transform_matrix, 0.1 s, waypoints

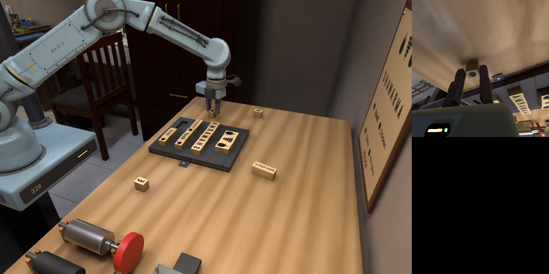R 565 398 31, 0 0 -100, 94 -34 0, 28. Base. Camera 843 -388 449, -32 78 -54, 93 37 -1
matrix: 0.339 0.941 0.003 0.565 0.941 -0.339 0.004 0.398 0.005 0.002 -1.000 0.031; gripper: 0.028
base: 0.000 0.000 0.000

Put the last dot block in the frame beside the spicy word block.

matrix: 0.330 0.944 0.003 0.565 0.944 -0.330 0.004 0.398 0.005 0.001 -1.000 0.029; gripper: 0.013
base: 0.001 0.000 0.000
